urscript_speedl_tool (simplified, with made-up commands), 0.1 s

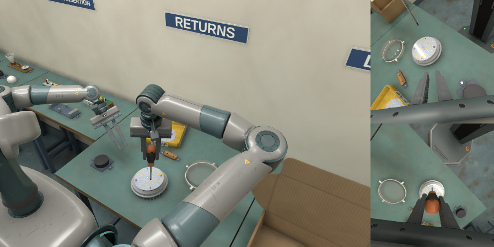R -130 700 682, -11 99 10, -99 -10 -5, 32. L -289 839 883, 45 79 -41, -85 25 -45, 19. Base. Camera 968, -1 63 78, 100 1 0

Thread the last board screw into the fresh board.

right: speedl(in_tool([-0.193, 0.121, 0.036, 0.13, 0.28, -1.59]), a=5)
right: rq_move(255)
left: speedl(in_tool([-0.045, 0.021, -0.060, 0.06, 0.18, -0.83]), a=5)
left: rq_move(218)
set_base([0.000, 0.000, 0.00])
